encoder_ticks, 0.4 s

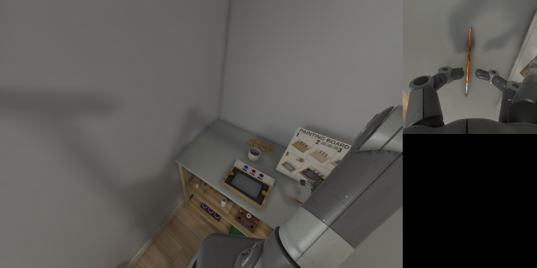R joints 41 30 -9 120 6 30 -37, 386 -355 43, 8 -5 -100, 86 -51 9, 22, tips 0 -24 158, 30 125 157, 0 21 160, -30 123 158. Torso joints 732. Base. Camera 22 167 807, 73 9 -68, 12 -99 0
2510,2384,1948,3414,2111,2394,1630,22,0,-24,158,30,125,157,0,21,160,-30,123,158,732,0,0,2048

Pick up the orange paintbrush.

2536,2423,1972,3420,2153,2329,1627,22,0,-25,158,30,125,157,0,21,160,-30,125,156,732,0,0,2048
